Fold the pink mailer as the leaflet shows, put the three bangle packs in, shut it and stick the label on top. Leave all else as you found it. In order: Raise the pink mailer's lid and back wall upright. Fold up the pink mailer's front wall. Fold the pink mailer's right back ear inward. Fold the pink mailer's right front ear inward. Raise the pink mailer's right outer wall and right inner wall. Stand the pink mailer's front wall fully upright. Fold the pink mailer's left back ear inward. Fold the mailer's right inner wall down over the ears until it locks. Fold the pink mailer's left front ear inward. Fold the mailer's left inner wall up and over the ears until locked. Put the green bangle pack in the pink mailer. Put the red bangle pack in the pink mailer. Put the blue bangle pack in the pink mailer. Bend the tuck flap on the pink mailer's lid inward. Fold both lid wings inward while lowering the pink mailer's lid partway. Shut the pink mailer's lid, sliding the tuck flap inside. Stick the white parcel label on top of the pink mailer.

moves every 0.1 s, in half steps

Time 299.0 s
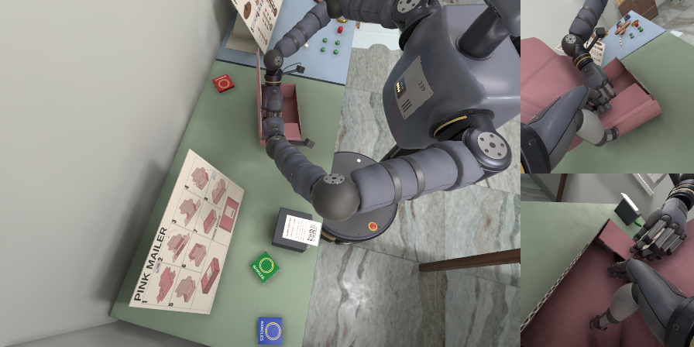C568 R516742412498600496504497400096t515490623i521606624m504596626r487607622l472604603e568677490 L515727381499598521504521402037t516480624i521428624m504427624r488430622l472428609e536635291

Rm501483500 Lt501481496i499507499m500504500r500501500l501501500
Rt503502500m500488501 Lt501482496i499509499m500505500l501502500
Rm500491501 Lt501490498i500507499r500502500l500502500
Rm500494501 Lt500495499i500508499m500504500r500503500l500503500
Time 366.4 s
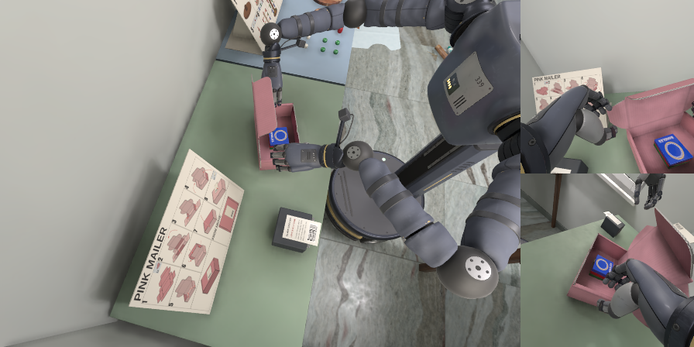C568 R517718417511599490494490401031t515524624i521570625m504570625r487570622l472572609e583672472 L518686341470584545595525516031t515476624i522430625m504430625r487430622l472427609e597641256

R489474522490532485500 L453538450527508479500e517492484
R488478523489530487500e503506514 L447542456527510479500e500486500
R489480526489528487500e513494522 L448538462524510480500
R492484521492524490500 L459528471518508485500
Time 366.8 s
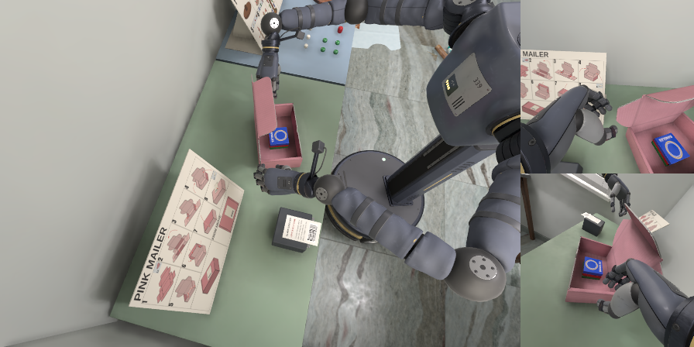C568 R515713421518596479471485406031t515524624i521570625m504570625r488570622l472572609e585672476 L507694332486577562599507512031t515476624i522430625m504430625r487430622l472427609e598638255

R494490517495518492500 L471520478515504490500
R495494511496514495500 L478516482512502491500
R494494510496512495500 L475516483510502492500
R494492513495514492500 L477514484510504492500
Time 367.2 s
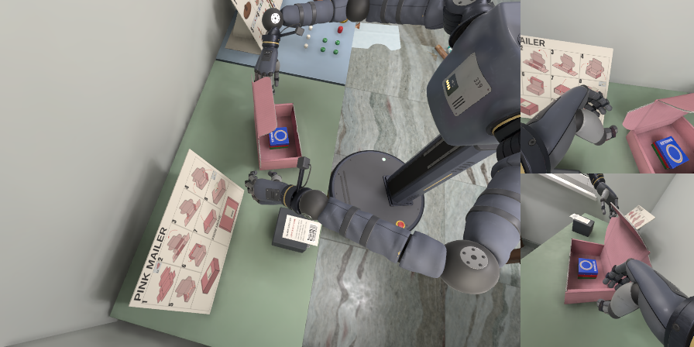C568 R514711423519595475461484409031t515524624i521570625m504570625r488570622l472572609e587671478 L502697329492573568599501511031t515476624i522430625m504430625r487430622l472427609e595637258

R492488521492522490500 L489510491
R489484526491528488500
R487482529489530487500
R484482530489532487500
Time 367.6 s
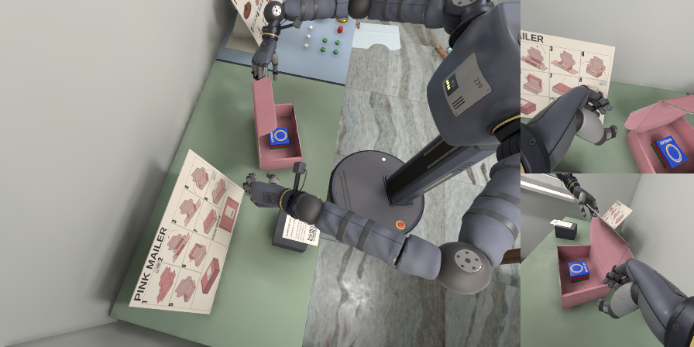C568 R511708429522590463440482422031t515524624i521570625m504570625r488570622l472572609e589671481 L501698328494571570600499510031t515476624i522430625m504430625r487430622l472427609e595642258

R480484525490532485500
R479484523490532485500
R476486520489532487500
R475486518491532488500 L500500500
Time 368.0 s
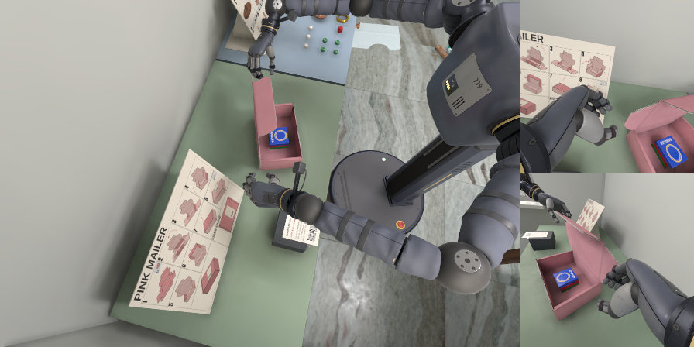C568 R506704433521584451421485441031t515524624i521570625m504570625r488570622l472572609e591670484 L501698328494571570600499510031t515476624i522430625m504430625r487430622l472427609e595642258

R474486517491532488500 L500500500
R473488514489530487500
R471490513489530487500e498490503
R469488512489532487500
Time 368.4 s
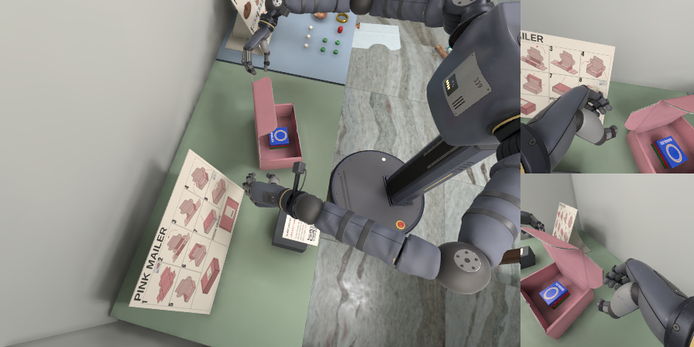C568 R499701436517578440408491462031t515524624i521570625m504570625r488570622l472572609e591669484 L501698328494571570600499510031t515476624i522430625m504430625r487430622l472427609e595642258

R471488513490532485500
R471490513490532485500
R471490513491532488500
R475490511491528488500
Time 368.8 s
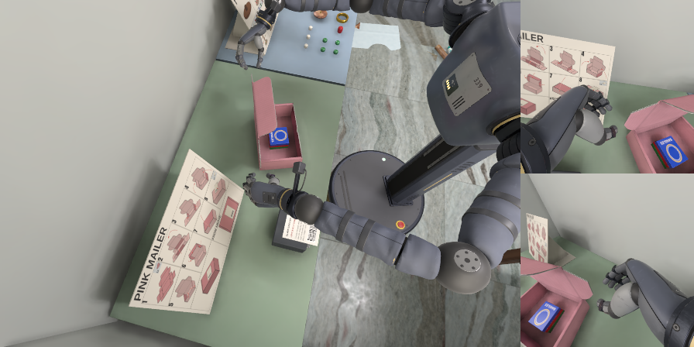C568 R493699438510573432401498483031t515524624i521570625m504570625r488570622l472572609e591668485 L501698328494571570600499510031t515476624i522430625m504430625r487430622l472427609e595642258

R487494506495516492500
R497498501498506499500
hold
hold
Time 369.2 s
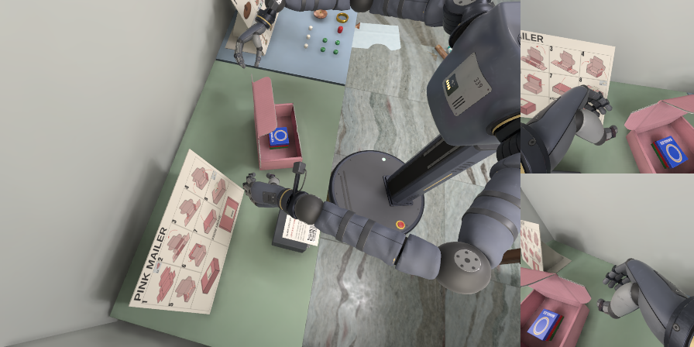C568 R491698439507571430400501491031t515524624i521570625m504570625r488570622l472572609e591667485 L501698328494571570600499510031t515476624i522430625m504430625r487430622l472427609e595642258

R500500500
hold
R502500492 L501500510502500501500
R507500481 L502500524
R507500469 L502500536
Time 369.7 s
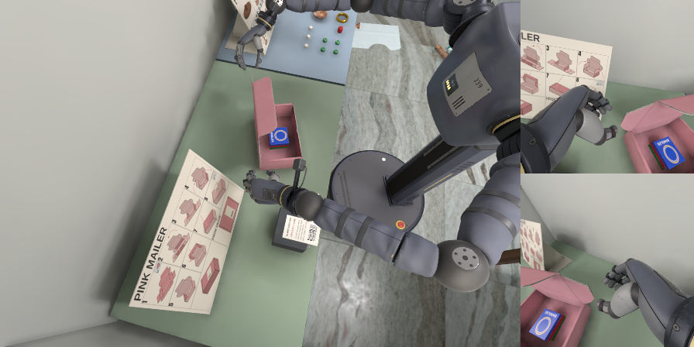C568 R492698436507571430400501491031t515524624i521570625m504570625r488570622l472572609e591667485 L501698331494570571600499510031t515476624i522430625m504430625r487430622l472427609e594641259

R506500459 L500498542499502502500
R505500454e499502497 L500498547e472468530
R503500453e495496497 L498500546e471468532
R505498454e496500495 L497500547e477484530
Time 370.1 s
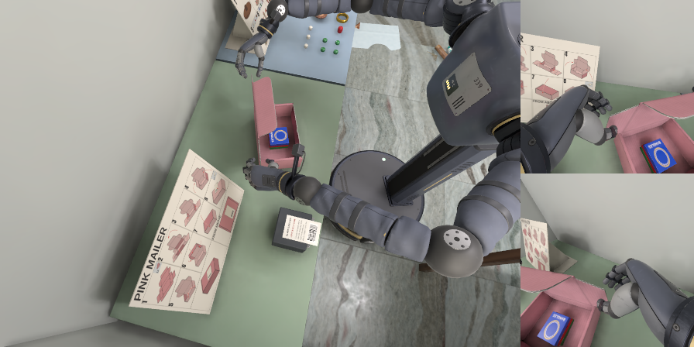C568 R493698427507571430400501491031t515524624i521570625m504570625r488570622l472572609e591668485 L501698340494571571600500508031t515476624i522430625m504430625r487430622l472427609e589635265

R505500454e495504492 L497500547e478500524
R503500464 L498498534e489508514
R502498485 L499500513e497504505
hold
